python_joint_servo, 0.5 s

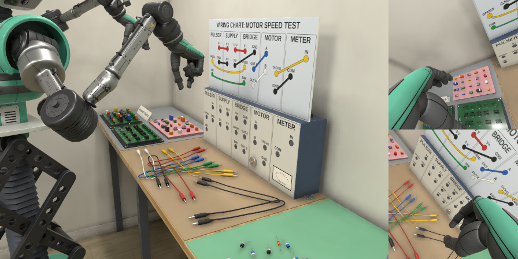R joints -20 58 64 119 77 -97 0, 334 -492 339, 0 0 -100, 100 0 0, 7, tips 15 31 124, 15 62 126, 6 44 74, -10 40 66, -22 39 59. L joints 108 18 -77 94 69 -97 73, 493 -34 414, 0 0 -100, -100 0 0, 96, tips 15 12 123, 21 -106 124, 4 -106 125, -13 -107 122, -28 -104 102. Torso joints 316. Base. Camera -320 -1182 510, 67 67 -31, 70 -71 -1
right.servo_j([-0.357, 1.010, 1.120, 2.085, 1.338, -1.693, -0.001])
right.gripper.move(0.007)
right.move_thumb(0.015, 0.031, 0.124)
right.move_index(0.015, 0.062, 0.126)
right.move_middle(0.006, 0.044, 0.074)
right.move_ring(-0.010, 0.040, 0.066)
right.move_little(-0.022, 0.039, 0.059)
left.servo_j([1.880, 0.306, -1.351, 1.642, 1.202, -1.686, 1.274])
left.gripper.move(0.096)
left.move_thumb(0.015, 0.012, 0.123)
left.move_index(0.021, -0.106, 0.124)
left.move_middle(0.004, -0.106, 0.125)
left.move_ring(-0.013, -0.107, 0.122)
left.move_little(-0.028, -0.104, 0.102)
torso.move(0.316)
base.move(0.000, 0.000, 0.000)

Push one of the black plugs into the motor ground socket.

right.servo_j([-0.356, 1.028, 1.102, 2.088, 1.336, -1.683, 0.019])
right.move_index(0.015, 0.063, 0.126)
right.move_middle(0.007, 0.043, 0.075)
right.move_ring(-0.010, 0.041, 0.066)
right.move_little(-0.021, 0.039, 0.059)
left.servo_j([1.872, 0.319, -1.352, 1.637, 1.201, -1.674, 1.260])
base.move(-0.030, -0.031, 0.001)
